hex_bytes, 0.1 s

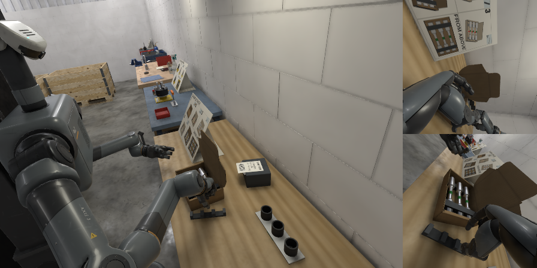R -55 646 631, 20 98 0, 16 -4 99, 16, tips 17 23 123, 25 69 125, 6 44 75, -13 40 67. L -242 566 899, 52 -34 -78, -82 -46 -35, 23, tips 16 -19 124, 26 -73 125, 6 -44 74, -13 -40 66. Base. Camera 1548, -6 48 88, 99 13 0

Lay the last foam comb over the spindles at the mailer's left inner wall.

7E37FE8A6800800800C9D8037CB80080383F801800800800800800800800800800800800800C3B800800800800800800800800800800800800800800800
